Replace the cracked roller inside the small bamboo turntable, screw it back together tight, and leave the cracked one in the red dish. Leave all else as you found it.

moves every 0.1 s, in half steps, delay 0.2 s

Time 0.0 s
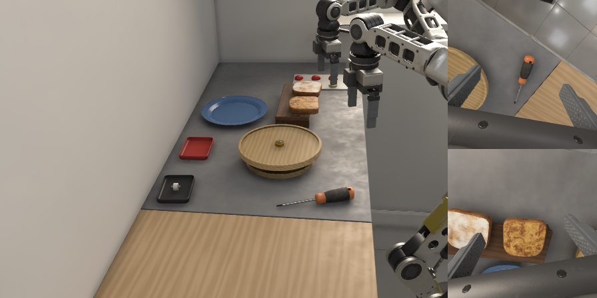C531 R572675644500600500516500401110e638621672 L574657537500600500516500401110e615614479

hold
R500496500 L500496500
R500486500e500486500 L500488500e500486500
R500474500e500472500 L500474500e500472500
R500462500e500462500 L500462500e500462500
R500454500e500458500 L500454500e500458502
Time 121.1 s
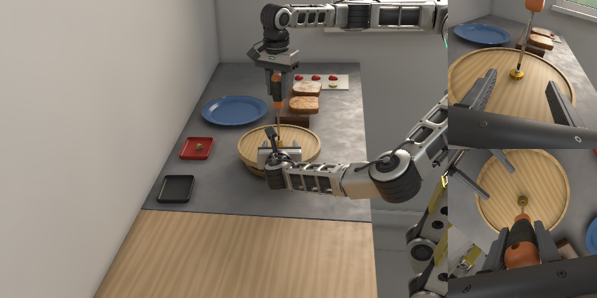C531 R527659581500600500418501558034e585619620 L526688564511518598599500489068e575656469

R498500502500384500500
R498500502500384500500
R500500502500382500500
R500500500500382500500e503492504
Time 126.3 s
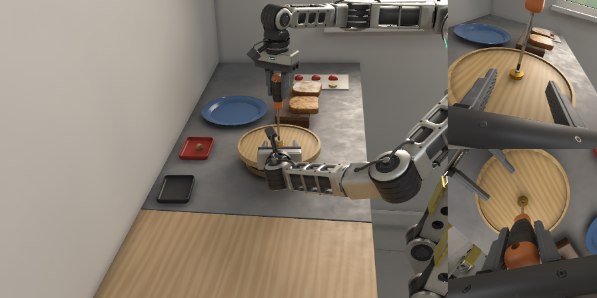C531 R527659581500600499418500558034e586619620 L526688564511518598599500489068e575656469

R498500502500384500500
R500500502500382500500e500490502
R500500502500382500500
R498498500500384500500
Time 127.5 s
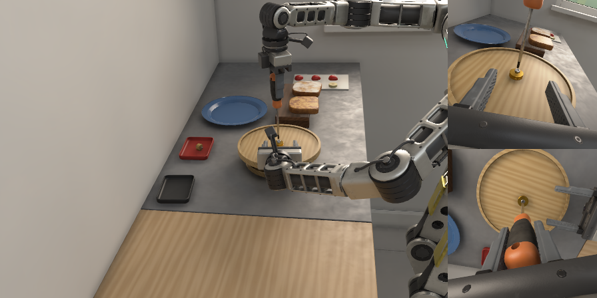C531 R526658581500600500536500407034e586617619 L526688564511518598599500489068e575656469

R500500498500382500500e502494502
R500500500500384500500
R500498500500384500500
R502500498498382500500
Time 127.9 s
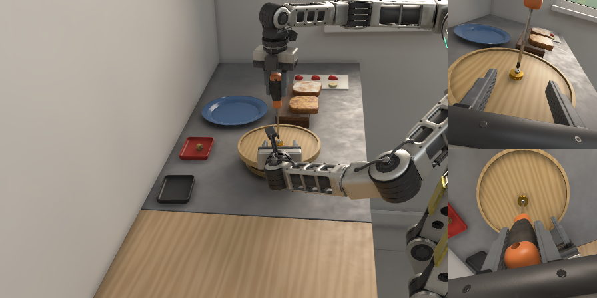C531 R526658580500600500595500470034e585616618 L526688564511518598599500489068e575656469

R502500498498382500500
R500502500500384500500e502496502
R502504500500392500500
R502508500500432500500
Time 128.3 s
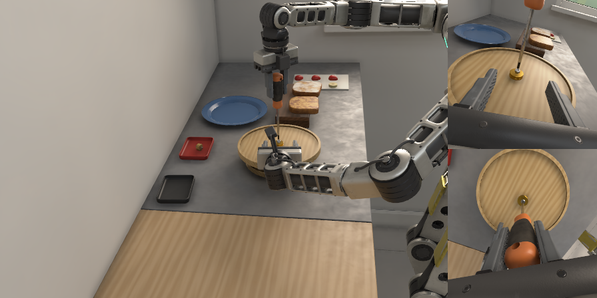C531 R526658580500600500584500555034e586617619 L526688564511518598599500489068e575656469

R500510500500484500500
R498508500500546500500
R498504500500592500500
R498506500500612500500e500500502
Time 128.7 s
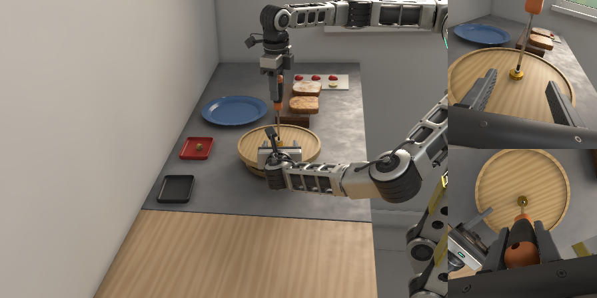C531 R526660580500600500547500588034e586617619 L526688564511518598599500489068e575656469

R498506500500618500500
R498506500500620500500
R498504500500618500500
R498504502500618500500
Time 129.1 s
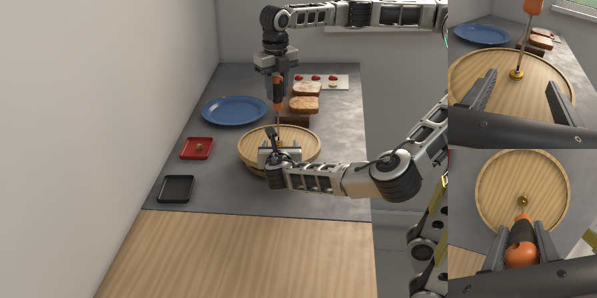C531 R526660580500600500595500530034e586617619 L526688564511518598599500489068e575656469

R498506502500620500500e501500504
R498506502500620500500
R498506502500618500500
R500506502500618502500
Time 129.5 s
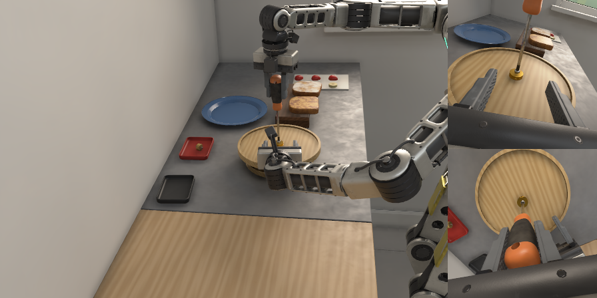C531 R526660581501600500583499445034e585618619 L526688564511518598599500489068e575656469

R500504502500618502500
R500504502500618500500e498502502
R498506500500620500500
R500506500502620500500
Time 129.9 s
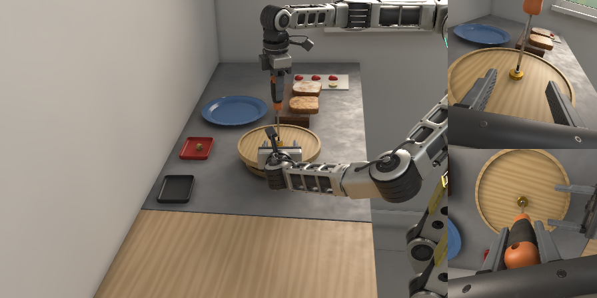C531 R526660581500600499510499401034e585619620 L526688564511518598599500489068e575656469

R500506500502618500500e500500500
R500506500500618500500
R500504500500618500500
R500504500500618500500
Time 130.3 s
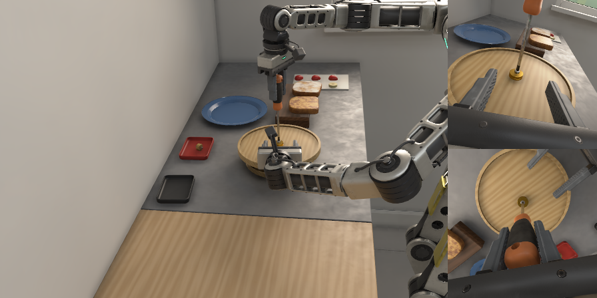C531 R526660581500600500429500430034e585619620 L526688564511518598599500489068e575656469

R500506500502620500500
R500506498502620500500e502500500
R500506498500610500500
R500504500500570500500
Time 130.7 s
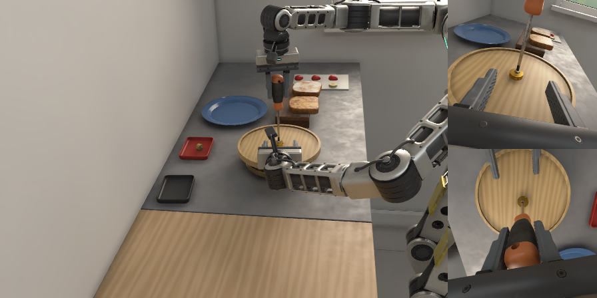C531 R527660581500600500401500511034e585620620 L526688564511518598599500489068e575656469

hold
hold
hold
R500496500
